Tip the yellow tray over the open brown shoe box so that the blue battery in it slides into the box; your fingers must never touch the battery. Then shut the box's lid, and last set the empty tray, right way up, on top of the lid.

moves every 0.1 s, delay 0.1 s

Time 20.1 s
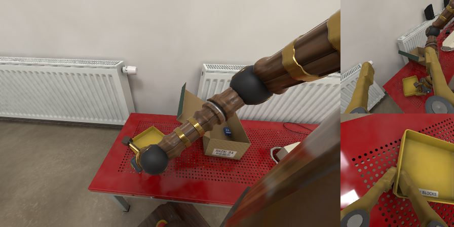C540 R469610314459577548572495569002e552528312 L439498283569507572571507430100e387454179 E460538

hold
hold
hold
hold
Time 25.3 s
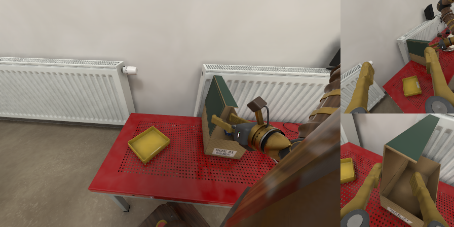C540 R548566325475534590597511523056e608499311 L439499283569507572571507430100e387454179 E460538

R519522479505505517500
R518524480505504515500
R514524484505503512500e493528487
R511522487504502509500e497524485
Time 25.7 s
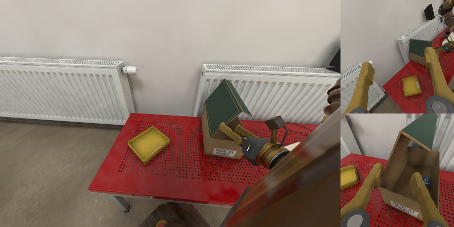C540 R554572320474525593594530518056e606508308 L439499283569507572571507430100e387454179 E460538

R506516486e500519484
R502512484e502515485
R499510484e501513486
R498511486e500513488
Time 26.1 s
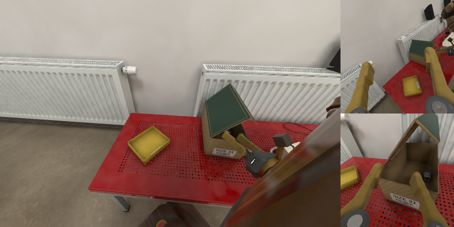C540 R556578316474519595591536518056e606514303 L439499283569507572571507430100e387454179 E460538

R499512489e499511490
R499511490e499511491
R499508488e500509490
R499504485e500508490
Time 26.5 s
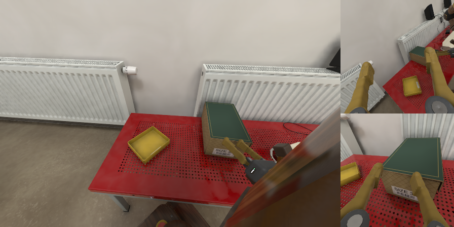C540 R556582312474519595591537517056e606518298 L439499283569507572571507430100e387454179 E460538

R499501487e500506493
R499500492
hold
hold
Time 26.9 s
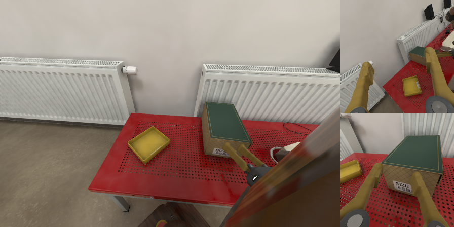C540 R555583308474520595592536517056e606521295 L439499283569507572571507430100e387455179 E460538

hold
R498500487e501505492
R494501477499500500500e504509482
R478508479496496497500e501512482
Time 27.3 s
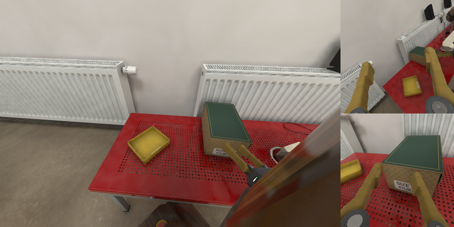C540 R555583307474520595591536517056e607521295 L439499283569507572571507430100e387454179 E460538

R461516491493491495500e494511493
R445522505490486492500
R437525514487483490500
R435524519486481489500
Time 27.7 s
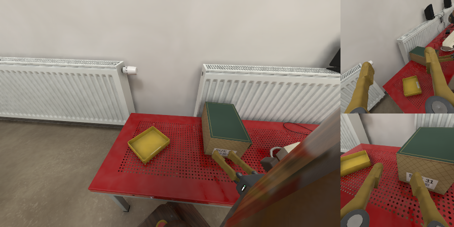C540 R543588304468528590592533523056e606525291 L439499283569507572571507430100e387454179 E460538

R436522521485480488496
R440518522486480488500
R444514522486479488494e482490529
R448509522486479488500e484486529
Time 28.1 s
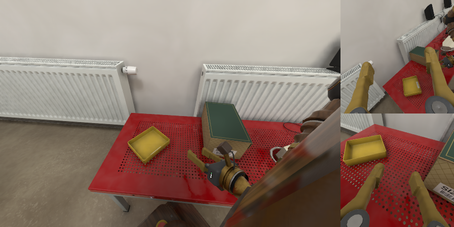C540 R524595310455545577589525537049e600524298 L439499283569507572571507430100e387454179 E460538

R452506523486479487496
R456501525487479487500
R459498527488479487495
R464493531490479486500
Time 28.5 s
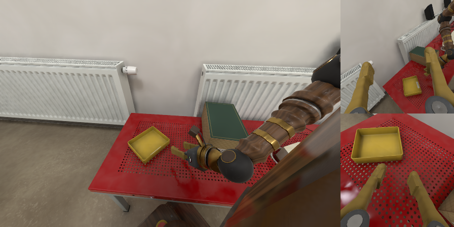C540 R509597318448561560583519553041e595520307 L439499283569507572571507430100e387454179 E460538

R467489535492480486497
R471485543496482484500
R476485550500485484500
R481493547503490486500
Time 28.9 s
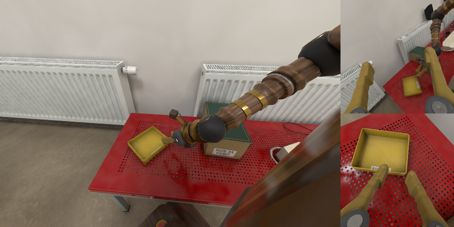C540 R498594329448573544573511568036e590512316 L439499283569507572572507430100e387454179 E460538

R486503539505495490500
R492507524
hold
hold
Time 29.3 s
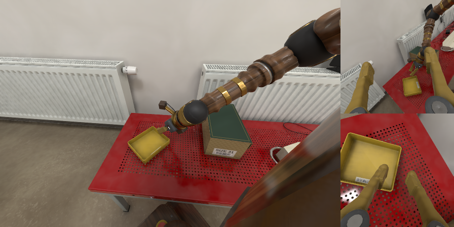C540 R494594341453577544569501572036e583508322 L439499283569507572572507430100e387454179 E460538

hold
hold
hold
R497509503
R494519506500501499500
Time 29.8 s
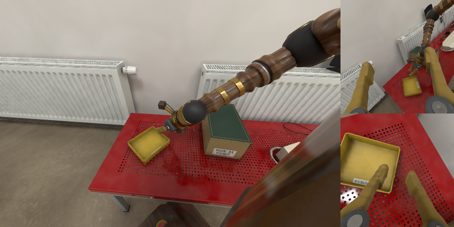C540 R493595341453577544569500572036e582508322 L439499283569507572571507430100e387454179 E460538

R491528509
R490531510e473523494
R490529509
R492525508
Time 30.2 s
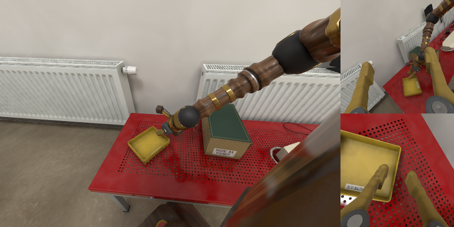C540 R491603344454577545570500572036e577512321 L439499283569507572571507430100e387454179 E460538

R493520507
R495515505
R497510502
hold
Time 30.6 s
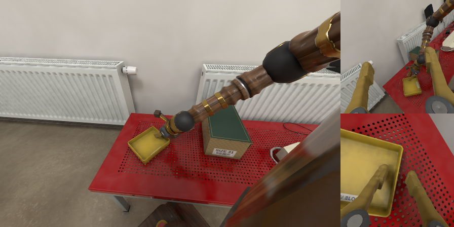C540 R488610347454577544570500572036e572517319 L439499283569507572571507430100e387455179 E460538

hold
R500500499500500500464
hold
hold
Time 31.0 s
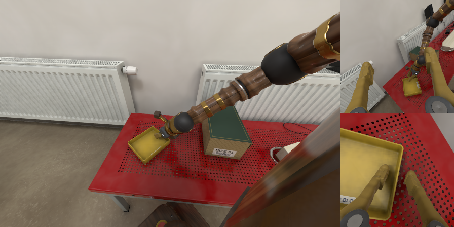C540 R488611347455577545570500572026e571518319 L439499283569507572571507430100e387455179 E460538

hold
hold
R501499499
hold
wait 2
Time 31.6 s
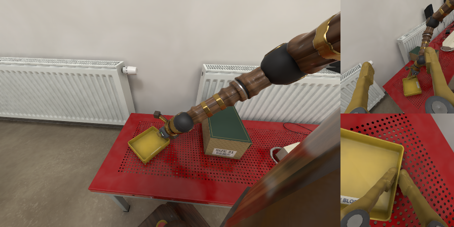C540 R488611347455577545570500572002e571518319 L439499283569507572571507430100e387455179 E460538

R502487499500501500500
R505475500500503500500
R516459501500509501500
R530450502500514501500
R544447503500520501500
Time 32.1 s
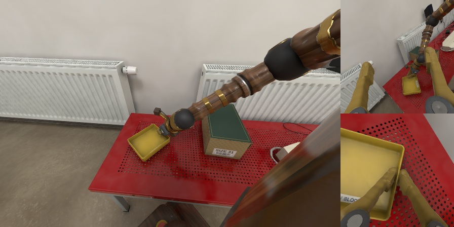C540 R489605347456577546572500570002e574515321 L439499283569507572571507430100e387455179 E460538

R555448504500523501500
R563452504500526501500
R569455504500527501500
R572460503500527501500
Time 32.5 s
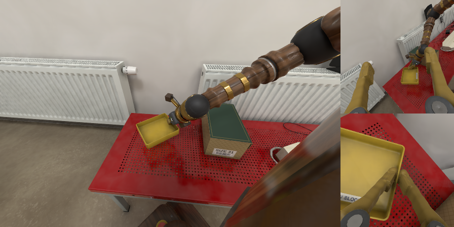C540 R504589348466577554585501552002e587505321 L439499283569507572571507430100e387455179 E460538

R574464502500527501500
R576469501500527502500
R578473500501526502500
R580478499501523501500
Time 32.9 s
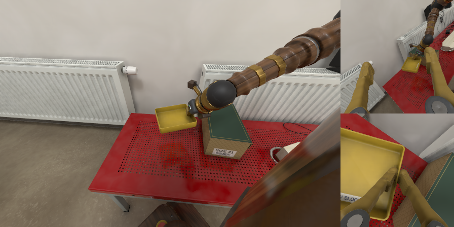C540 R528577349483577562597503523002e604491317 L439499283569507572571507430100e387455179 E460538

R581482499500521501500
R582487498500518501500
R582492498500516501500
R581498497500512501500
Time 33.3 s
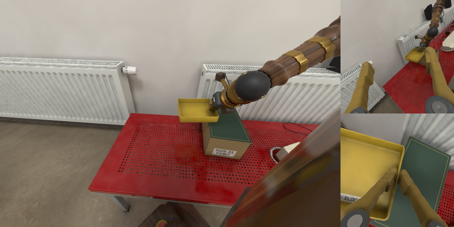C540 R550572350495576564600504503002e612481312 L439499283569507572571507430100e387455179 E460538

R577502498500510501500
R566507498500507501500
R552510498500505501500
R533509499500503500500
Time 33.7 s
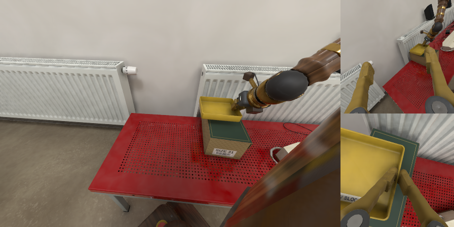C540 R575572349502576565599505491002e620469304 L439499283569507572571507430100e387455179 E460538

hold
hold
hold
hold
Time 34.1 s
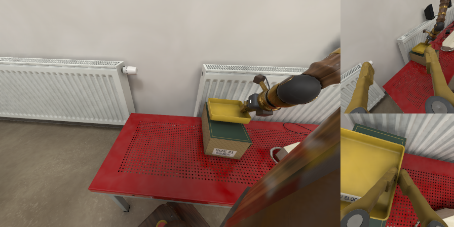C540 R581574349503576564599505489002e621468304 L439499283569507572571507430100e387455179 E460538

hold
R501506499
R501512499500499501500
R501517499
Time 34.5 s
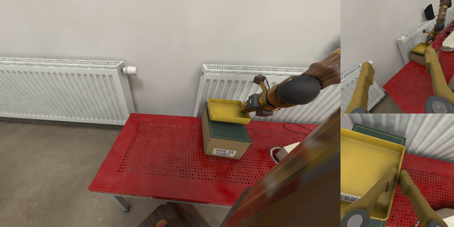C540 R581575349504576564599505489002e621468304 L439499283569507572571507430100e387455179 E460538

R501518499
R501516499
R501513499
R501509499
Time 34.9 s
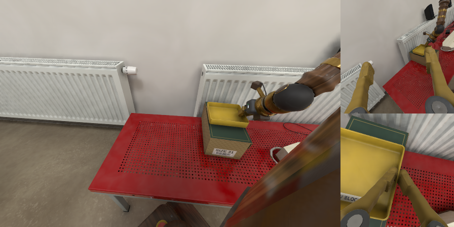C540 R581580349502577564599506490002e619472306 L439499283569507572571507430100e387455179 E460538

hold
hold
hold
hold
R501499499500500500530
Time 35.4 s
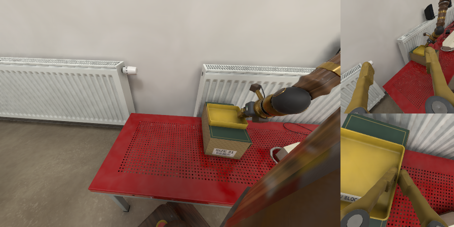C540 R581582349503577564599505490002e618474307 L439499283569507572571507430100e387455179 E460538

hold
hold
hold
hold
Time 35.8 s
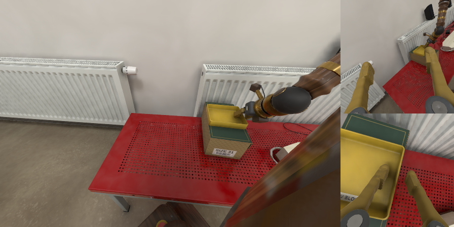C540 R581582349503577564599505490036e619474306 L439499283569507572571507430100e387455179 E460538

hold
R500496497
R500489494
R500478488500500500510e503486496 Le500501509
R501466483
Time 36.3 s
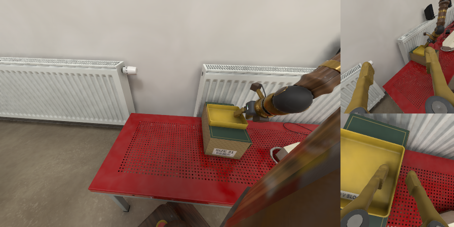C540 R581580348502577564599506490037e619473306 L439499283569507572571507430100e387455179 E460538

R500459478500500500540
R500454476501500500540
R500457477501500500540
R500463481501500500525
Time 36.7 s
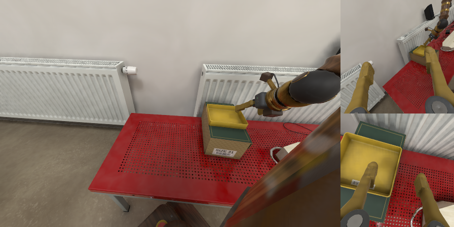C540 R581568342503577564599505489085e622464302 L439499283569507572571507430100e387455179 E460538

R500474486e502483492
hold
R501493495
hold
